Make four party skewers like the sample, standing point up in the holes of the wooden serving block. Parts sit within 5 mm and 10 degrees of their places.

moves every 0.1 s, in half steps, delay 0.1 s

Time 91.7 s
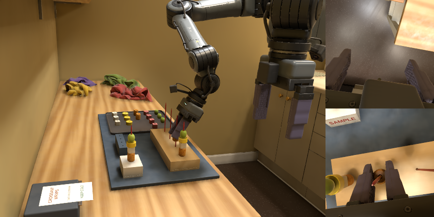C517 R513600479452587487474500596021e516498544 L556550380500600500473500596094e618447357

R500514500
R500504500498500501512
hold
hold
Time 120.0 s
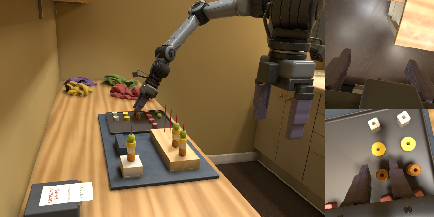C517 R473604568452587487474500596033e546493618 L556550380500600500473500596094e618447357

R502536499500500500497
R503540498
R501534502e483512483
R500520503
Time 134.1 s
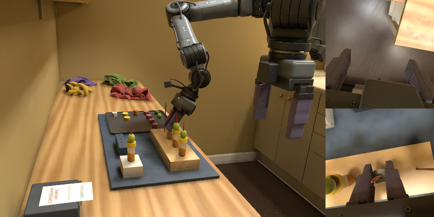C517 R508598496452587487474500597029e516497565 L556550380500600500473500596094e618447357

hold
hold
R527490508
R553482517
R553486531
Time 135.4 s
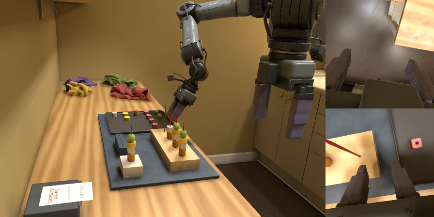C517 R510598529452587488474499597040e533496604 L556550380500600500473500596094e618447357

R418510572e544496545
R413510563
R410510560
R407506555
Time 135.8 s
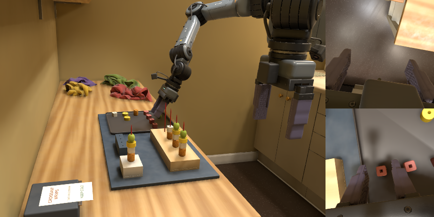C517 R493601545452587487474500597040e542494615 L556550380500600500473500596094e618447357

R407508555
R410508556
R415508552
R431506541
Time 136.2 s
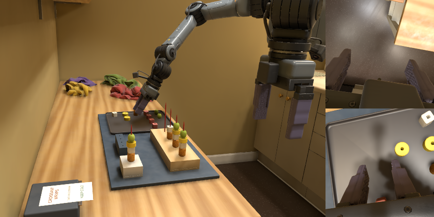C517 R472603558452587487474500597040e541494614 L556550380500600500473500596094e618447357

R452504529
R477502516
R493502507
R500502500
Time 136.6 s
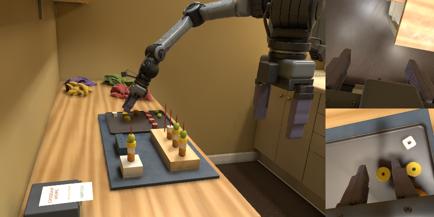C517 R461604564452587487474500597040e539495611 L556550380500600500473500596094e618447357

hold
hold
hold
R500520500498498501500e492502491
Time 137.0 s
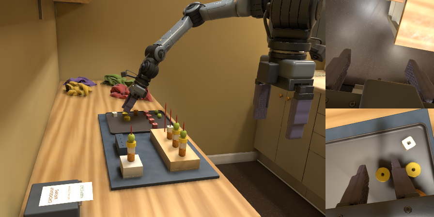C517 R461604564452587487474500597040e538495611 L556550380500600500473500596094e618447357

R501540502498498501497e490514485
R503544500
R502538499
R500524500
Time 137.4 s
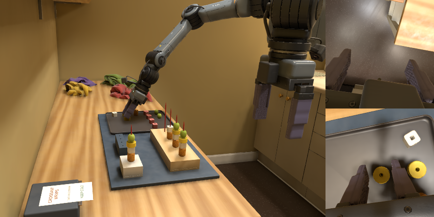C517 R461612565452586486473501596039e537498608 L556550380500600500473500596094e618447357

R498508501501500502497
R500500500
R502498499500500500497
R500498500
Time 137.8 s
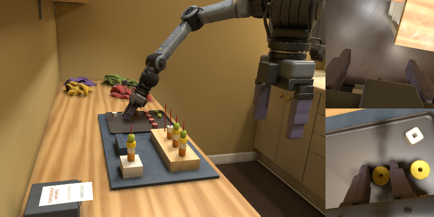C517 R461614565451586486473500596031e536499607 L556550380500600500473500596094e618447357

R498500501500500500497
hold
R500500500500500500497
hold
R502496499
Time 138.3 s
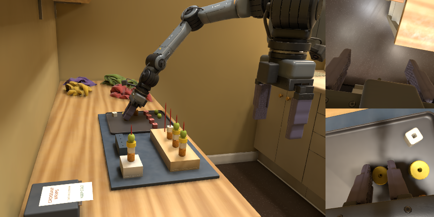C517 R461614565451586486473500596027e536499607 L556550380500600500473500596094e618447357

R507472493500500500496
R515448483500500500509
R531440464
R547442445
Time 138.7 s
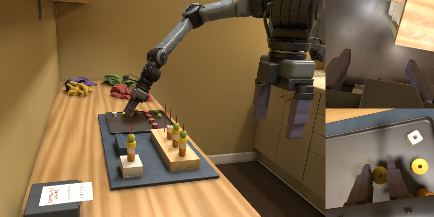C517 R463606562451586486473500596026e538496610 L556550380500600500473500596094e618447357

R556442434500500497497
R560444432500500497496e500478503
R560444432500500500509e496480498
R560444432e491482494
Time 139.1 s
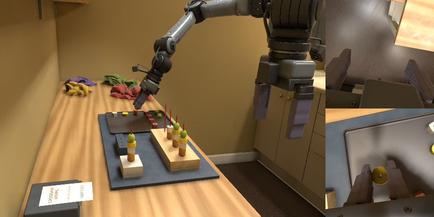C517 R476593547452587486473500596027e540491613 L556550380500600500473500596094e618447357

R560444432
R560444429
R560446429
R560448429
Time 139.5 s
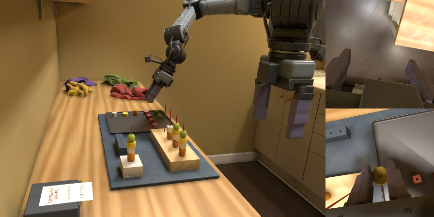C517 R490581532451586486473500596026e537488610 L556550380500600500473500596094e618447357

R562458428
R560470429e443480418
R551484440e450484421
R536496458e465496436
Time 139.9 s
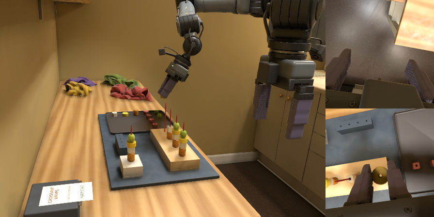C517 R503572517451586486473500596027e527484597 L556550380500600500473500596094e618447357

R520502476e482502464
R507500493502500499500e491502487
hold
hold
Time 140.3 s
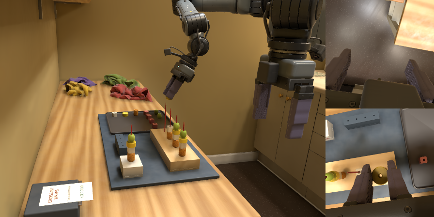C517 R507572512452587487473500596027e522484588 L556550380500600500473500596094e618447357

R501502473
R503502444
R504504429499502498500e469496414
R505508433e472480410
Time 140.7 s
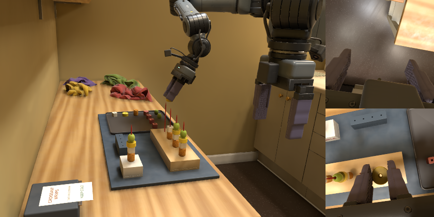C517 R507572504452587487473500596027e519485581 L556550380500600500473500596094e618447357

R502510454e484484435
R502512474
R500520490
R500526497
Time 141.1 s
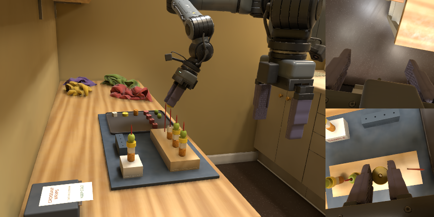C517 R508575496452587487474500597027e515483566 L556550380500600500473500596094e618447357

R501538502
R501548502e505542507
R501558502
R501560504
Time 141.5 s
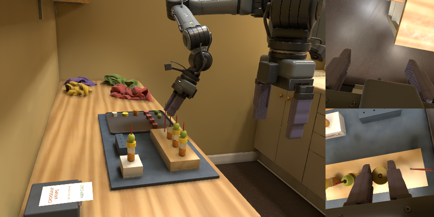C517 R508586496453587487474500597027e516492567 L556550380500600500473500596094e618447357

R502548503
R501528502
R500512500
R500502500500500503513
